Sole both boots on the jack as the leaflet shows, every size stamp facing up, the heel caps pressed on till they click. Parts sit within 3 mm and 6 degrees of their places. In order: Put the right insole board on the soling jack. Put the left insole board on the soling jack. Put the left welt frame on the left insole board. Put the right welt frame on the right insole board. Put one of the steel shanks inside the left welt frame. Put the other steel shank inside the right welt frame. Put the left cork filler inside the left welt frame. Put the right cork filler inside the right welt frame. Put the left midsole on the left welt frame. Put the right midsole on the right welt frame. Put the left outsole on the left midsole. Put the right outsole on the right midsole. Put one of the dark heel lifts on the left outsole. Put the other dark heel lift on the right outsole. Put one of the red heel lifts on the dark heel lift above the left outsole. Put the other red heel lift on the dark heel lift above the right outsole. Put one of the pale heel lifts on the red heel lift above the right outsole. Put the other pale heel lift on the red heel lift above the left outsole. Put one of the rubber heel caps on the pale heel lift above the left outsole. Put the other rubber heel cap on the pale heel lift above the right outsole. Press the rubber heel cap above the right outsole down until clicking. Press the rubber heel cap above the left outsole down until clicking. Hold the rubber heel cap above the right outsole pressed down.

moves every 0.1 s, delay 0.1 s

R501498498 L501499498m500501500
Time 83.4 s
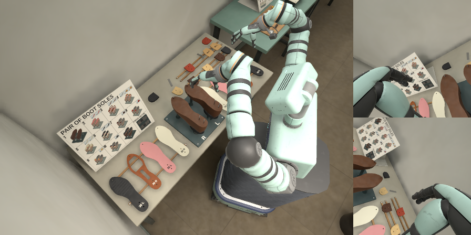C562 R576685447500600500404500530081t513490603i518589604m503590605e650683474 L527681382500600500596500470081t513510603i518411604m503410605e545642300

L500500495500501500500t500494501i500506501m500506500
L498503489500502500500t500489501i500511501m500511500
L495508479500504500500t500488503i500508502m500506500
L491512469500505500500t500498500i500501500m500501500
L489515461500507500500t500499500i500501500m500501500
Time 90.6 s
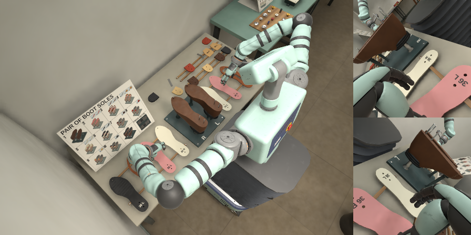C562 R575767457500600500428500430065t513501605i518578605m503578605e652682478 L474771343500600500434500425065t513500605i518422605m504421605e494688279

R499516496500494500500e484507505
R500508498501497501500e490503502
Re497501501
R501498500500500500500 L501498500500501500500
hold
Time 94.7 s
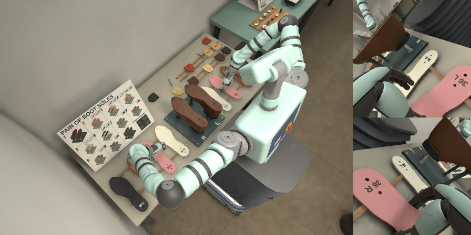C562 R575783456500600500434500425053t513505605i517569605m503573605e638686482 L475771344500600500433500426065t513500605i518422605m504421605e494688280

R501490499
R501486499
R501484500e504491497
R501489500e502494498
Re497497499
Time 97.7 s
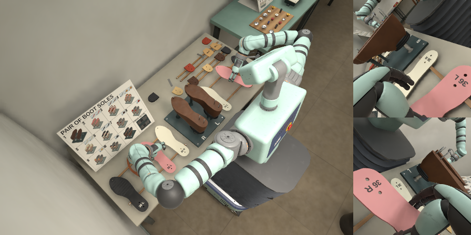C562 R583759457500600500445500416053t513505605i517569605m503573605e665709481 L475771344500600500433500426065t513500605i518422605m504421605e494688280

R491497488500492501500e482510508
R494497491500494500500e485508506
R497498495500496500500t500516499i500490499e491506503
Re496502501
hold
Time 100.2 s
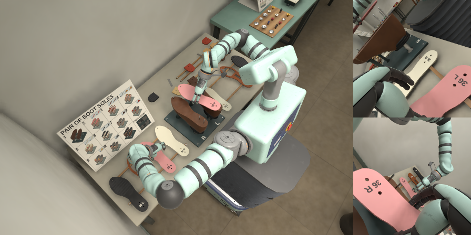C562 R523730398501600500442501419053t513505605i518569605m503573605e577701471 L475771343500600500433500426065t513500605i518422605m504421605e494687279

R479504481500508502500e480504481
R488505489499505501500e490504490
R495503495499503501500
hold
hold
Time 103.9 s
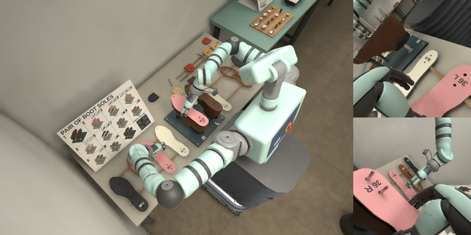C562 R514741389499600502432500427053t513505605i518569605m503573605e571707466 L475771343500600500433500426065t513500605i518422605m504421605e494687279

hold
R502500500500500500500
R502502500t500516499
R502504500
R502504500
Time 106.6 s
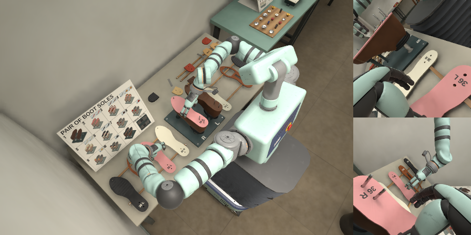C562 R514737389499600502432500426065t513500605i518578605m503578605e571704466 L475771343500600500433500426065t513500605i518422605m504421605e494687279

hold
hold
L501504501
L501510501
L502517502
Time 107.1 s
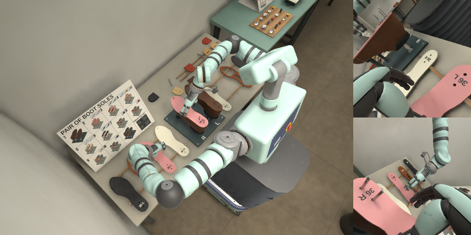C562 R515737389500600501432501426065t513500605i518578605m503578605e571704466 L474772344500600500433500426065t513500605i518422605m504421605e493688281

L502521502
L501518501
L501513501
L502509500
L502506500e494501509
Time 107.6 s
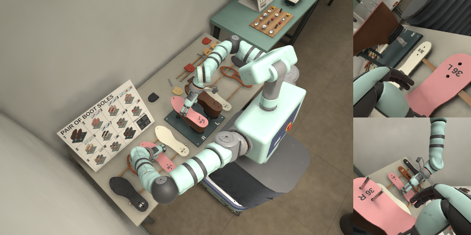C562 R514737389500600501432501426065t513500605i518578605m503578605e571704466 L475782344500600500433500426065t513500605i518422605m504421605e489691284

Le496499506
L501499500
hold
L501498500t500498500i500504500m500503500
Lt500496500i500505500m500505500
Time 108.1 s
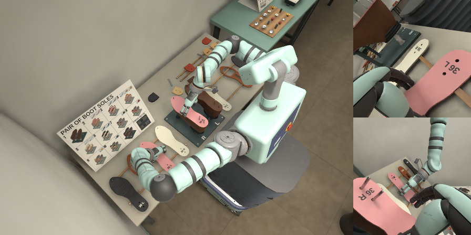C562 R514737389500600501432501426065t513500605i518578605m503578605e571704466 L475784344500600500433500426065t513500605i518422605m504422605e488691285

Lt500496500
Lt500498500i500503500m500501500
Lt500493500i500506500m500502500
Lt500487500i500509500m500504500
Lt501484499i500510500m500506499
hold
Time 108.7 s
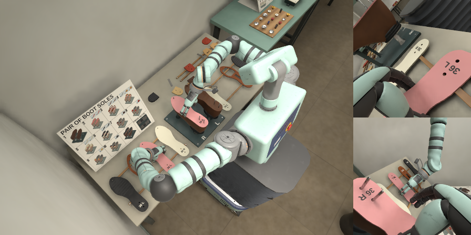C562 R514737389500600501432501426065t513500605i518578605m503578605e571704466 L475784344500600500433500426054t513495605i518429605m504426605e488691285

Lt501483499i499511499m500508499
Li499512499
hold
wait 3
L501498501
hold
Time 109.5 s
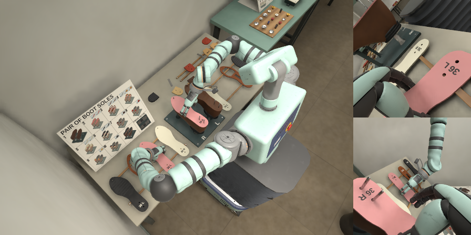C562 R514737389500600501432501426065t513500605i518578605m503578605e571704466 L475784344500600500433500426053t513494605i517430605m503427605e488691286

hold
L502498500
hold
R503499501t500501500i500499500m500499500
R507498505t500504500i500497500
R512498511t500501500i500499500 L501496500
R521498519500497500500t500504500i500497500m500498500 L501490500
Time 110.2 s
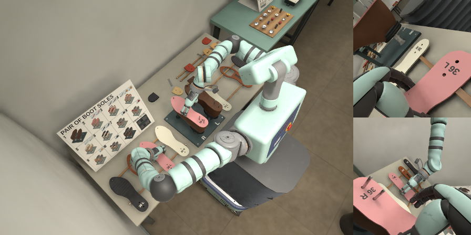C562 R515737390500600501432500427063t513501605i518577605m503578605e572704467 L475784345500600500433500426053t513494605i517430605m503427605e488691286

R528497527500494500500t500499500i500501500m500499500 L503483502
R534497532500492500500 L508474508499500500500
R538499535500490500500m500501500e539511526 L513467516
R539500536500489500500e542513524 L518463522t499483498i500511499
R538502537500489499500e544511521 L521461526500501500500
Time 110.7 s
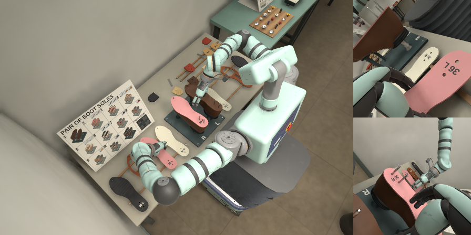C562 R532737407498600501443499418062t513502605i518577605m503577605e594708483 L478772350500600499433499426053t513494605i517430605m503427605e492688282

R537504537500489499500 L523461527
R537506537500490499500 L524462528
R537509537501492499500 L524462528501501499500
R536511536501495499500 L524462528
R535513536500497499500 L526464529t502483499
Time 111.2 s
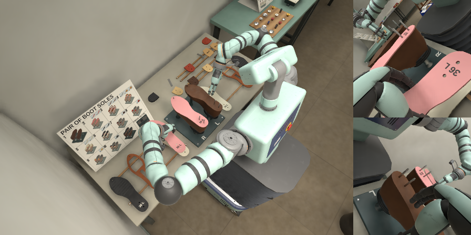C562 R552741428498600501458500409063t513502605i518577605m503577605e622713490 L490751365500600500432500427053t512494604i518430605m503427605e491685284

R535514536500499499500 L527466529500501500500
R534516536500502499500 L528468530
R534518536500505499500 L530470531
R533519536500506499500 L533475533e487486533
R533519535500507499500 L534480534e488484538
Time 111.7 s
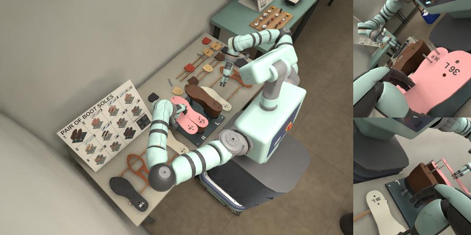C562 R570750448499600500455499411063t513502605i518577605m503577605e652710487 L506734382499600499431499427053t513495604i518430605m503427605e485680297

R533520534500509499500 L535485534e490484542
R532521534501510499500 L536490535501499499500
R532520534501510500500 L536494536
R532520533501510500500 L535498536
R530519530501509499500 L533503533501499500500
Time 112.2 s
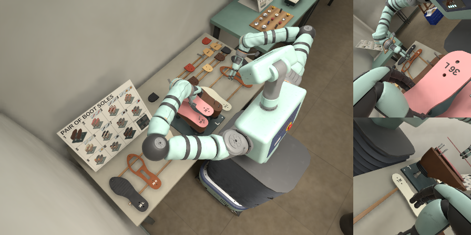C562 R586761465499600499441499419063t513502605i518577605m503577605e668699479 L523728400500600499432499427053t513495604i518430605m503427605e481673318

R526517526500506499500 L529507529e506489545
R519513518500504500500 L520508520501499499500
R513508511 L511508511
R506503504 L504505503
hold
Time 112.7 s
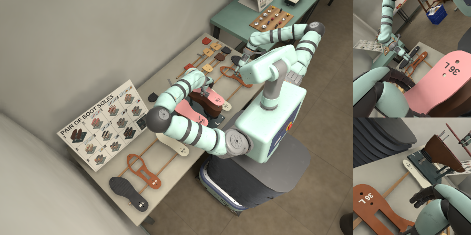C562 R599771479499600499433499426063t513502605i518577605m503577605e672692475 L537732415500600499433499426053t513495604i518430605m503427605e483668339

hold
hold
hold
hold
R500498497 L499499498
hold
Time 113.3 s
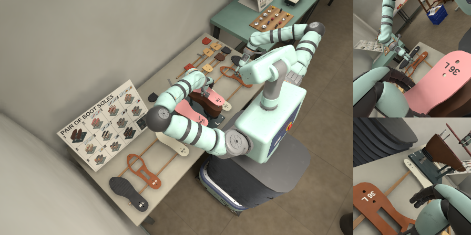C562 R599771479500600500433500426063t513502605i518577605m503577605e672692475 L537732415500600500433500426053t513495604i518430605m503427605e483668338

R500498498 L499499498
hold
hold
L501502498501499501500
L502505497
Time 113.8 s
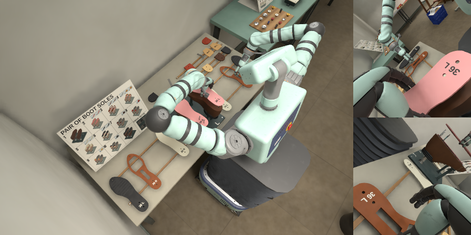C562 R598771479500600500433500426063t513502605i518577605m503577605e672692475 L536733414500600500433500426053t513495604i518430605m503427605e483668338

L501503497
hold
hold
hold
L500499499501499500500
L500500499
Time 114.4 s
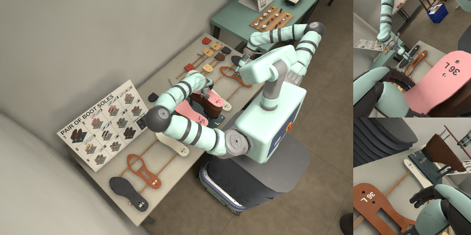C562 R598771479500600500433500426063t513502605i518577605m503577605e672692475 L537734414500600500433500425053t513495604i518430605m503427605e483668338

L500501498
L501503498
L501504498
L500503499
L500501499
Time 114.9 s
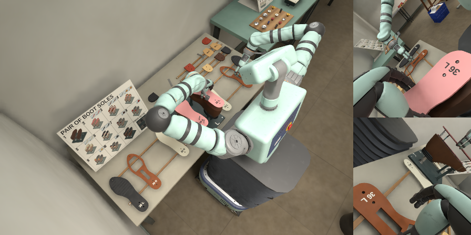C562 R598771479500600500433500426063t513502605i518577605m503577605e672692475 L537736414500600501434501425053t513495604i518430605m503427605e483669339

hold
hold
L500503498
L501507498501500499500
L501508498
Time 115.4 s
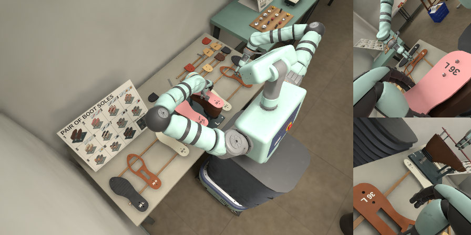C562 R599771479500600500433500426063t513502605i518577605m503577605e672692475 L537738414500600501434501425053t513495604i518430605m503427605e482670339

L500507498500500500500
L500504499
L500502499
L500501499
hold
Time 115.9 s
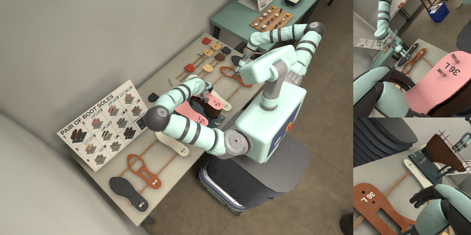C562 R599771479500600500433500426063t513502605i518577605m503577605e672692475 L537741414500600501434501425053t513495604i518430605m503427605e482671340

L500500498
hold
hold
L501500499
L501503499
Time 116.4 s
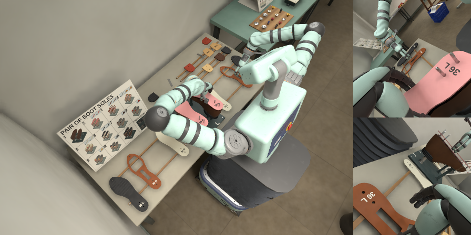C562 R598771479500600500433500426063t513502605i518577605m503577605e672692475 L537742414500600501434501425053t513495604i518431605m503427605e482671341

L500504499
L500504498
L500505498500500499500
hold
L500500499500500500500
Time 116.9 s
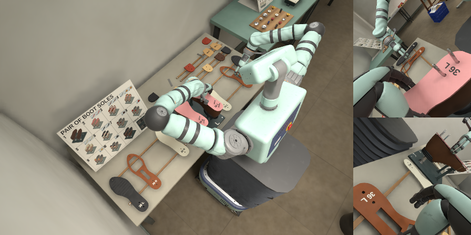C562 R599771479500600500433500426063t513502605i518577605m503577605e672692475 L537744414501600501434502425053t513495604i518431605m503427605e481673341

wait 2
L501498498t501487500i500508500m500505500
Lt500496500i500503500m500502500
Lt500501500i500499500m500499500
Lt500501500i500499500m500499500
Lt500501500i500498500m500498500
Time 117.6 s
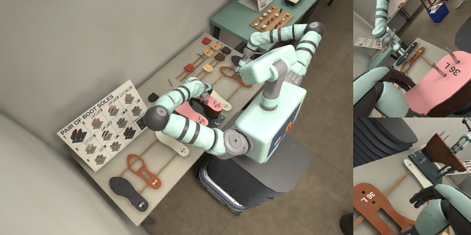C562 R598771479500600500433500426063t513502605i518577605m503577605e672692475 L537745414501600501434501425057t512497604i518429605m503426605e481673342

Lt500502500i500497500m500497500
Lt500504500i500494500m500495500
L500499499t500503500i500494500m500497500
hold
hold
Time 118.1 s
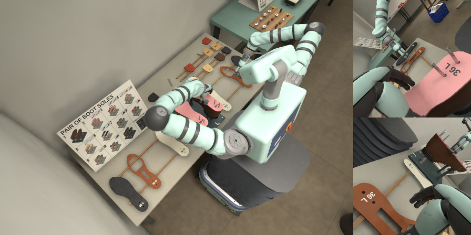C562 R598771479500600500433500426063t513502605i518577605m503577605e672692475 L537745414501600501434501425066t512500604i518422605m503422605e481673342

L500498498t500499500
L500492498
L500485499
L500483499e503493496
L501485498
L501490498
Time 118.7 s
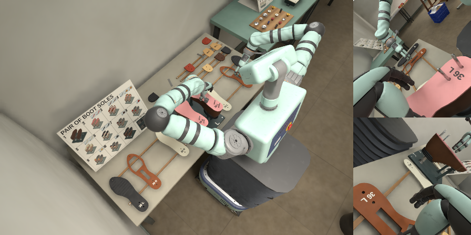C562 R599771479500600500433500426063t513502605i518577605m503577605e672692475 L537739414501600501434501425065t512500604i518422605m503422605e483670339

hold
hold
hold
R500503499
R500509499
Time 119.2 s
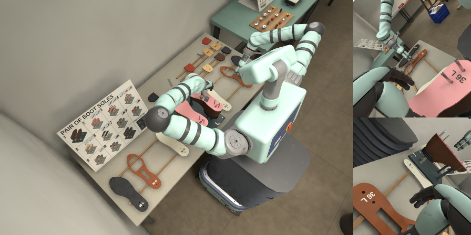C562 R598772479500600500433500426063t513502605i518577605m503577605e672693475 L537738414501600501434501425065t512500604i518422605m503422605e483670339

R500516498
R500521498
R500519499501500500500
R500513499
R500509498
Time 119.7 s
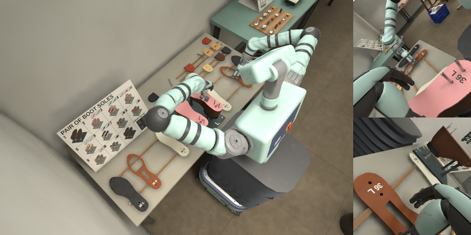C562 R598782479500600500433500426063t513502605i518577605m503577605e672702477 L537738414501600501434501425065t512500604i518422605m503422605e483670339

R500506499
R500502499
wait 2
Rt500502500i500498500m500497500
Rt500504500i500496500m500495500
Ri500495500
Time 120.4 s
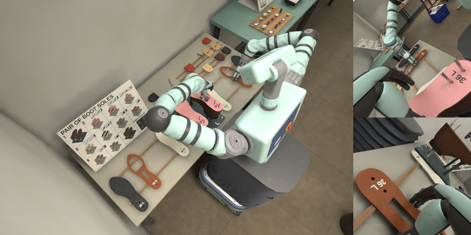C562 R598784479500600500433500426061t513502605i518576605m503576605e672704477 L537738414501600501434501425065t512500604i518422605m503422605e483670339

Rt500501500i500499500m500499500
Rt500506500i500497500m500498500
Rt500513500i500493500m500496500
Rt501516499i500490500m500494499
Rm500493499
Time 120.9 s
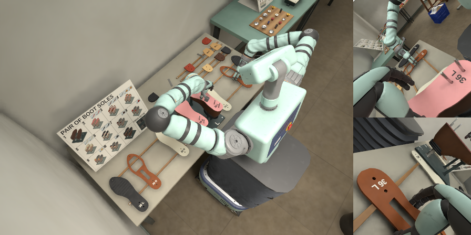C562 R598784479500600500433500426052t513508605i518570606m503574606e672704477 L537738414501600501434501425065t512500604i518422605m503422605e483670339

Rt500515498i499491499m500490498
Rt500516498i499490499
hold
Rm501492499
hold
hold
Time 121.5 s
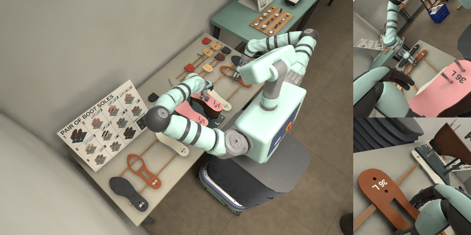C562 R598784479500600500433500426051t513508605i517569605m503573605e672704477 L537738414501600501434501425065t512500604i518422605m503422605e483670339

Le492518501
Le484536500
Le484542501
Le487543502
Le489545503
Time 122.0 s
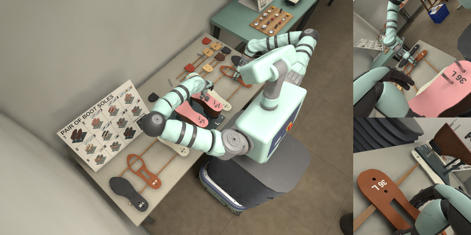C562 R598784479500600500433500426051t513507605i517569605m504573605e672704477 L537738414501600501434501425065t512500604i518422605m503422605e476686339

Le493547506
Le495550507
Le499551509
Le503552512
Le508552514
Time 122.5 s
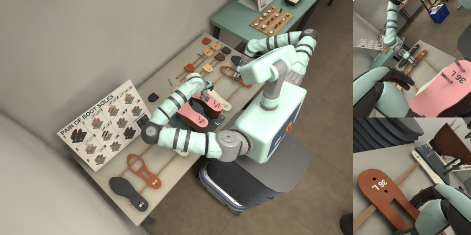C562 R598784479500600500433500426051t513507605i517569605m504573605e672704477 L537738414501600501434501425065t512500604i518422605m503422605e474713343

L498498496t501497500i500501500m500501500e508540508
L493498491t501493501i500504501m500502500e503519495
R501494498 L487499483t500499500i500501500m500501500e497505479
R500487498 L479499473500499500500e494500464
R496480493 L472498466500497500500e495498452
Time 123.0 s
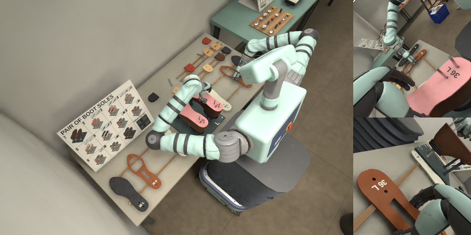C562 R598782479500600500433500426051t513507605i517569605m504573605e672702477 L532737409501600501434502425060t513496605i518424606m503423605e475723336

R488475485500501500500 L468498461500496500500t500502500e498496444
R481472477 L467499459499496501500e503494439
R474472470500501500500 L467500459499495500500e509492439
R471472467 L467501460499495500500e514491438
R470472466499499500500 L467503460499496501500e519491442
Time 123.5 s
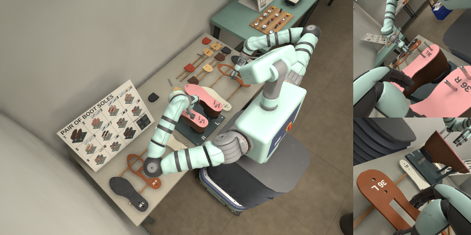C562 R590770469500600501432501427051t513507605i517569605m504573605e670699477 L516737390501600502440502420063t513499605i518423606m503423605e476721309

R469471467499498500500 L466505461499496501500e523492446
R469471467500497500500 L466508461499497500500e525498453
R470471468500497500500 L466510461499498500500e524506464
R470469469499497501500 L466512462
R470469468499496501500 L466514463
